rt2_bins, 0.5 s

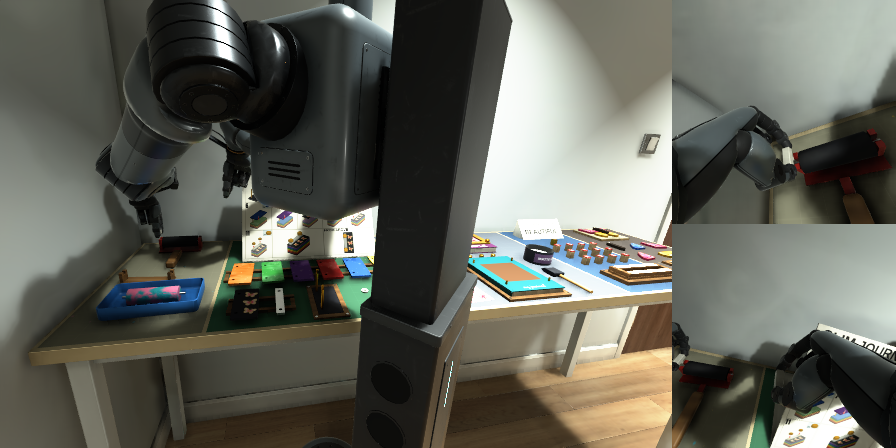R 540 -127 201, 20 20 -96, 54 -84 -6, 10, tips 17 28 123, 25 65 124, 6 45 63, -14 43 56. L 740 1 64, -7 -5 -100, -90 43 5, 10, tips 16 -27 123, 25 -64 124, 6 -45 64, -13 -42 57. Base. Camera -236 431 389, 54 -79 -29, -82 -58 4

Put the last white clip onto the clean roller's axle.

0 128 128 128 128 128 128 255 128 128 128 128 128 128 128 128 128 128 128 128 126 126 120 128 128 128 255 128 128 128 128 128 128 128 128 128 128 128 128 128 128 128
